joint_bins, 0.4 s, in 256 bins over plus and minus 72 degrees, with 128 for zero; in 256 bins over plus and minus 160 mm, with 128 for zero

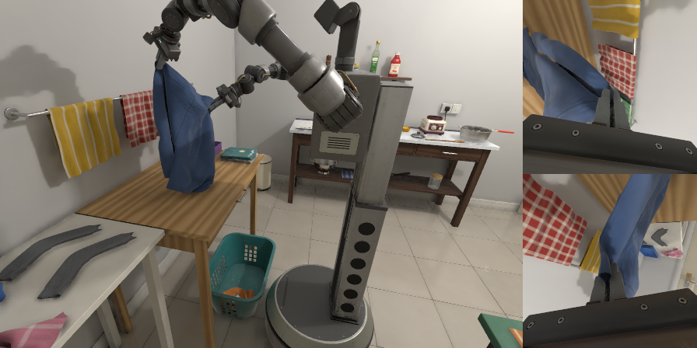R joints 104 50 -102 119 -29 -21 76, 617 -154 491, 68 56 -47, -73 45 -52, 3. L joints 134 9 -122 68 -42 23 47, 725 56 675, 61 -33 -71, 63 -35 70, 3. Torso joints 794. Base. Camera 129 993 714, 18 -89 -42, -98 -21 2

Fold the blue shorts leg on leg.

146 117 123 112 105 134 127 1 126 124 127 126 122 117 140 1 127 128 128 128
